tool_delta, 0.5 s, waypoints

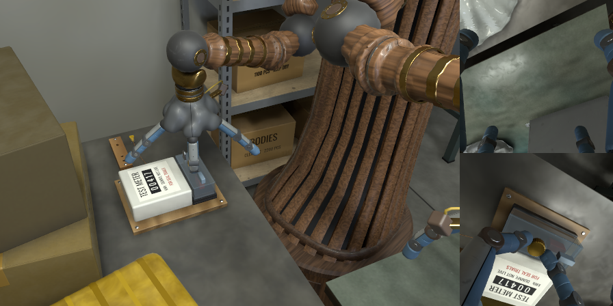R -78 711 829, 0 100 0, 11 0 -99, 23, tips 0 -21 180, 146 0 158, 0 21 180, -146 0 158. L 345 528 345, 0 100 0, -71 0 71, 195, tips 0 110 179, 110 0 179, 0 -110 179, -110 0 179. Camera 793, 1 64 77, 100 -1 0

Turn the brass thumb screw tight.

R500501501500500506481t500537473i489500509m500451459r512500509 L500500500500500500500
